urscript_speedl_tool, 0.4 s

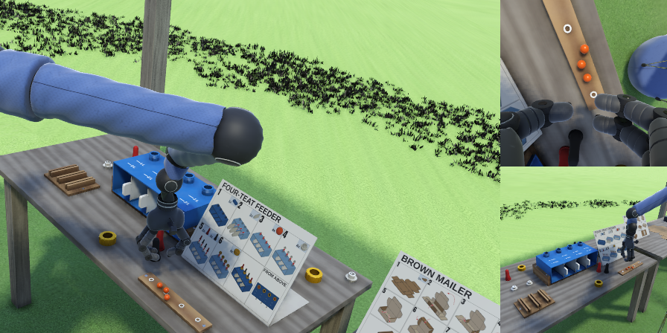R -130 980 1354, 0 100 1, -94 0 -35, 25, tips 0 -24 159, 15 23 160, -15 23 160. Base. Camera 1093, 6 43 90, 99 -14 0

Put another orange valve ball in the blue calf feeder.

speedl(in_tool([0.052, 0.007, 0.075, 0.00, 0.00, 0.00]), a=5)
rq_move(213)
set_thumb([0.000, 0.000, 0.000])
set_index([0.000, 0.000, 0.000])
set_middle([0.000, 0.000, 0.000])
set_base([0.000, 0.000, 0.000])
